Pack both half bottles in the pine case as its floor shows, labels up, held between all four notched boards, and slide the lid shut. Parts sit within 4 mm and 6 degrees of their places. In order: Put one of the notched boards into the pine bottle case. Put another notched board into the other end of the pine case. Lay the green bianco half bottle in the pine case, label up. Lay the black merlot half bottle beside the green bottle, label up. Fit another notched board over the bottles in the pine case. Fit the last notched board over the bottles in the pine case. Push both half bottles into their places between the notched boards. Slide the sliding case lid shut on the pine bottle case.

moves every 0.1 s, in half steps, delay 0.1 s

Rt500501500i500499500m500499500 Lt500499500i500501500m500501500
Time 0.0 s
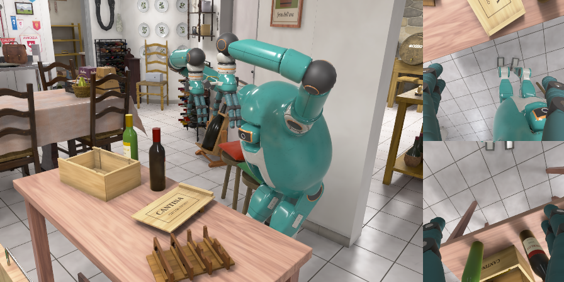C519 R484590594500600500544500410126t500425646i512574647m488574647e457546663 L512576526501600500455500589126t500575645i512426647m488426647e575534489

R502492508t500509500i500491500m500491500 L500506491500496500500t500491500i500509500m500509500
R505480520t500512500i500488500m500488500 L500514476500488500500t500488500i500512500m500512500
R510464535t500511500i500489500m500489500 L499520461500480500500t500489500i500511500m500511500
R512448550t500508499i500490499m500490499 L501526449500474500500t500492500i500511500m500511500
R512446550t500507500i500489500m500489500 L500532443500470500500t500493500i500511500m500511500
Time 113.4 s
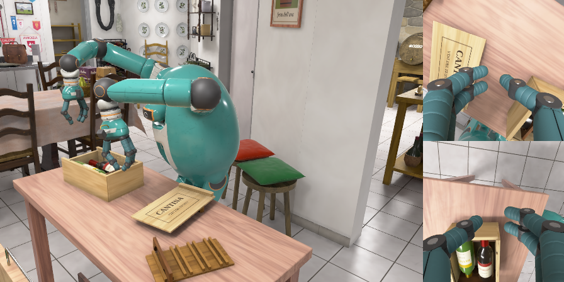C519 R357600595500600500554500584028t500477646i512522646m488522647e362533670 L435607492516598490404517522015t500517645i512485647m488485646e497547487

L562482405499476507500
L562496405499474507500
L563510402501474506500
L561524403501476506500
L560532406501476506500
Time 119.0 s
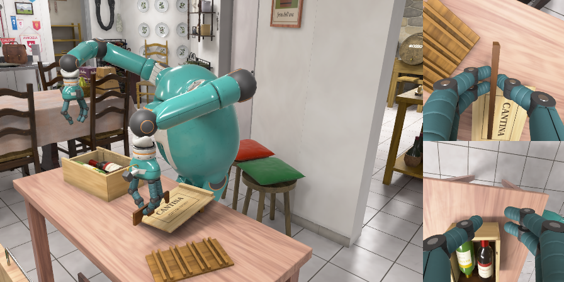C519 R357600595500600500554500584028t500477646i512522646m488522647e362532670 L458621457499600497414500550003t500511645i512491647m488490646e522542494

L452478582500566500500
L451478580500566500500
L451478580500566500500
L452480582499566498500
L450480583497568499500
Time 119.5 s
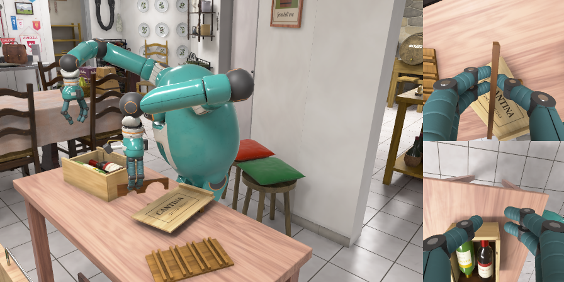C519 R357600595500600500554500584028t500477646i512522646m488522647e362532670 L446615477497600496454502589003t500511645i512491647m488490646e520542493

L449478581498568501500
L451480580500566500500e451506485
L452490582499564498500
L448496584496566497500
L448500584496566497500
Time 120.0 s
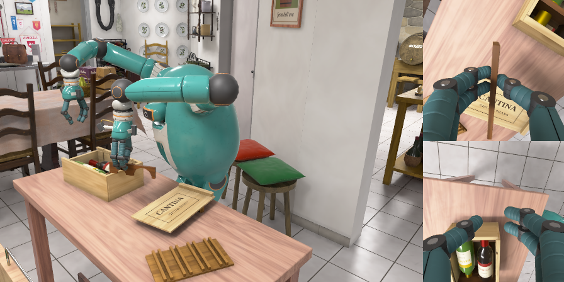C519 R357600595500600500554500584028t500477646i512522646m488522647e362532670 L431609502495600497522504597003t500511645i512491647m488490646e507545489

L448498584497566499500
L448498584496566500500
L448500584495566498500
L449500585496566497500e398512508
L448500584497566499500
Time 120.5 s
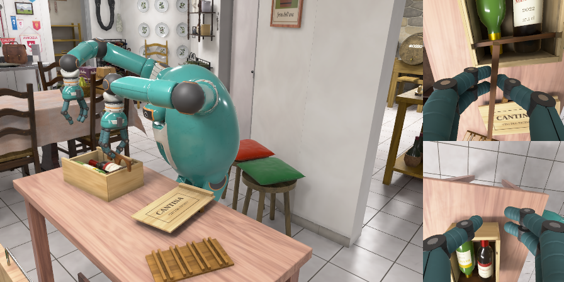C519 R357600595500600500554500584028t500477646i512522646m488522647e362532670 L418609526495600496576507565003t500511645i512491647m488490646e483551486

L450498583496566500500
L450498583496566500500
L448498584496566497500
L448500584496566497500
L449500585496566500500e413498554
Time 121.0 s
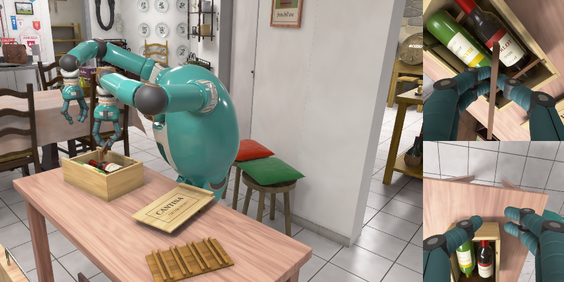C519 R357600595500600500554500584028t500477646i512522646m488522647e362533670 L404609549494600495600506507003t500511645i512491647m488490646e455554494

L450498583496566500500e419498558
L451500580497564499500e426504559
L457510573497556499500
L471520547497538499500
L488528521498518501500
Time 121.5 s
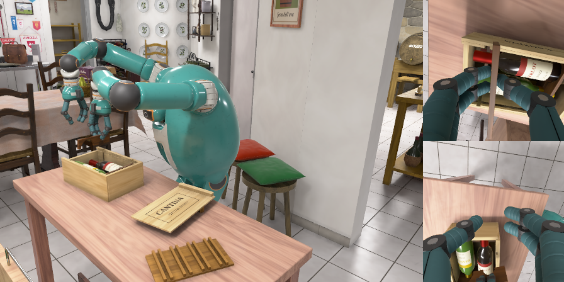C519 R357600596500600500554500584028t500477646i512522646m488522647e362533670 L391610571493600496586504450003t500511645i512491647m488490646e434555509

L498522505
hold
hold
hold
L494500492
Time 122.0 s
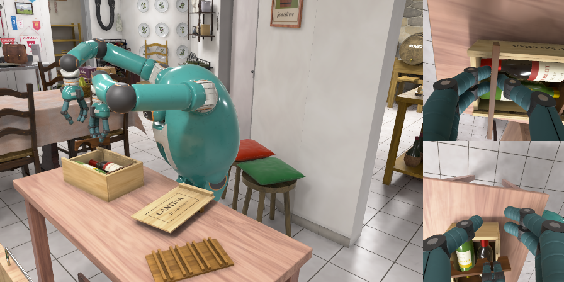C519 R357600595500600500554500584028t500477646i512522646m488522647e362533670 L389614574492600495582504443003t500511645i512491647m488490646e431558511

L487500482
L485502476
L485502476
L487506482
L492512488
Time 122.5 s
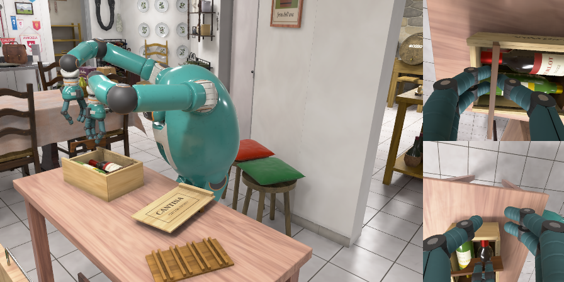C519 R357600595500600500554500584028t500477646i512522646m488522647e362533670 L386614569492600496582504443003t500511645i512491647m488490646e433558510

L497514493
L498512496
L498508501499498498500
L497506504499496498500
L500504504
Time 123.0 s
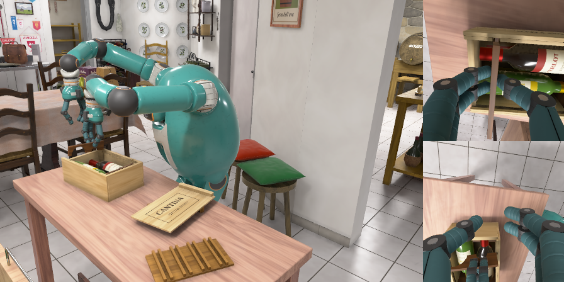C519 R357600595500600500554500584028t500477646i512522646m488522647e362533670 L385617568492600495582504444003t500511645i512491647m488490646e433560509

L504506503504498498500
L503508501505500497500
L501508497507502497500
L499506498
L498506501503504496500
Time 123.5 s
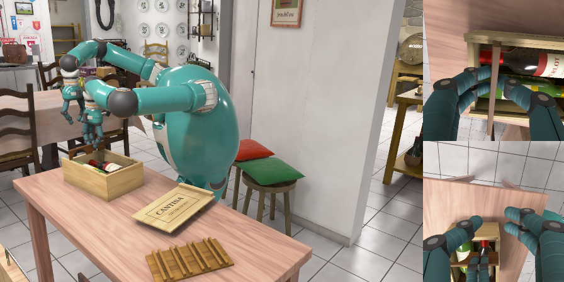C519 R357600595500600500554500584028t500477646i512522646m488522647e362533670 L385619568494600499583504445003t500511645i512491646m488490646e433561509

L498508501
L499512498502500499500
L501514497502498499500
L501518497501498497500
L497520499501500497500i500508497m500506498
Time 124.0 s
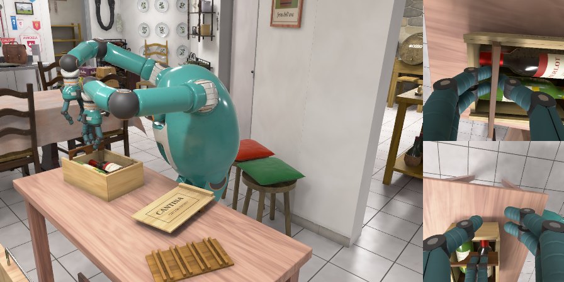C519 R357600596500600500554500584028t500477646i512522646m488522647e362533670 L385619568496600501583504444002t500511645i512491646m488491645e434562508

L496522500
L497524499501500497500i500506499m500504500
L499522498
L499520498
L499514498500500500500m500506498
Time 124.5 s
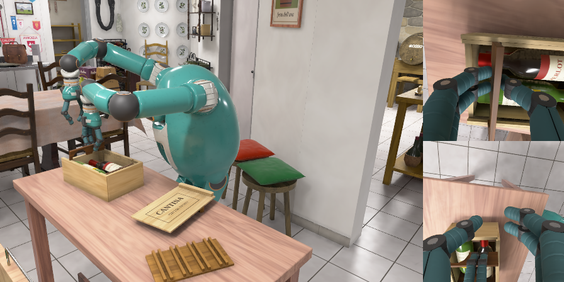C519 R357600596500600500554500584028t500477646i512522646m488522647e362533670 L385621568497600502583503444003t500511645i512491646m488491646e434564508

hold
hold
L498492501
L499476503
L503466516500502500500i500508496m500508497
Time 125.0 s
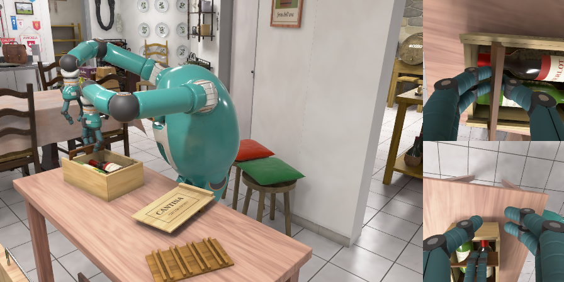C519 R357600596500600500554500584028t500477646i512522646m488522647e362533670 L385622568497600502583503444003t500511645i512491647m488490646e434564508

L508468536500506500500
L514482568500510500500
L517496598500514500500
L519504612500516500500
L521514612500516500500
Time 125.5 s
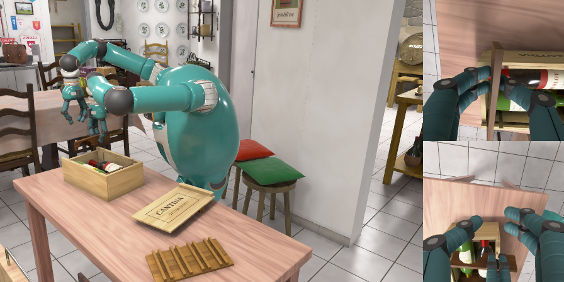C519 R357600595500600500554500584028t500477646i512522646m488522647e362533670 L387616578497600502580504440003t500510645i512491647m488489647e427561516

L517550589500518500500
L510584559502518499500
L504598527502516499500
L501590506500512500500
L500570500
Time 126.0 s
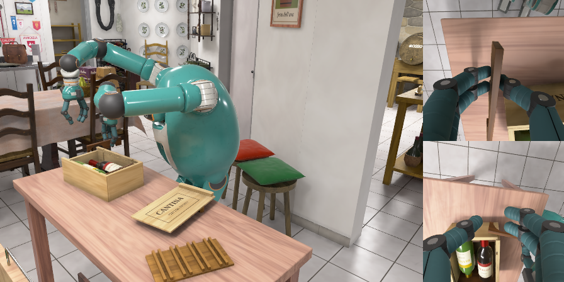C519 R357600596500600500554500584028t500477646i512522646m488522647e362533670 L392629602498600503569503427003t500510645i512491647m488489647e418569530

L500548500501502502500
L500524500
hold
hold
L500506500494500496500
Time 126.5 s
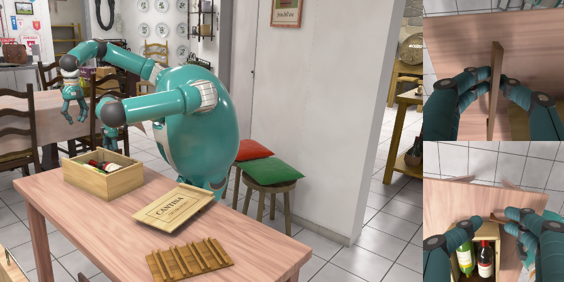C519 R357600595500600500554500584028t500477646i512522646m488522647e362532670 L392642602498600503565504424003t500510645i512491647m488489647e419576530

L501512502486498493500
L501516502481498493500
L501514502484498494500
L500512500
L500512500497500499500t500493497i500506498m500507497
